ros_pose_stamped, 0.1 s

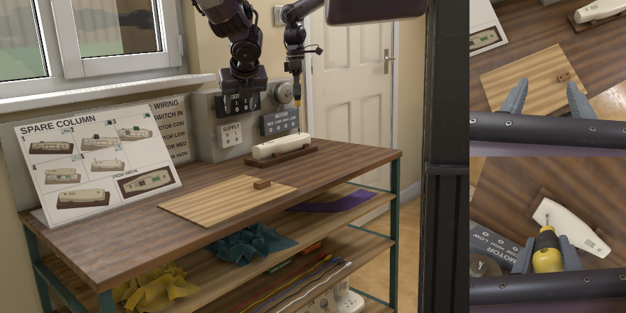R 344 -652 990, 0 0 -100, -14 99 0, 33. L 379 -80 1027, 34 -57 -75, -86 -50 0, 55. Base. Camera 17 939 1182, 34 -90 -26, -94 -33 -8
right_pose: {position: {x: 0.3443, y: -0.6519, z: 0.9905}, orientation: {x: 0.069, y: -0.998, z: -0.002, w: 0.001}}
right_gripper: {position: 0.0326}
left_pose: {position: {x: 0.3790, y: -0.0802, z: 1.0270}, orientation: {x: 0.811, y: -0.467, z: 0.307, w: 0.175}}
left_gripper: {position: 0.0546}
base: {forward: 0.0000, left: 0.0000, turn_left: 0.000}

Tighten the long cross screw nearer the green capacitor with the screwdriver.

right_pose: {position: {x: 0.3448, y: -0.6523, z: 0.9853}, orientation: {x: 0.069, y: -0.998, z: 0.002, w: 0.006}}
right_gripper: {position: 0.0005}
left_pose: {position: {x: 0.3790, y: -0.0800, z: 1.0270}, orientation: {x: 0.811, y: -0.467, z: 0.307, w: 0.175}}
base: {forward: -0.0002, left: -0.0002, turn_left: 0.000}
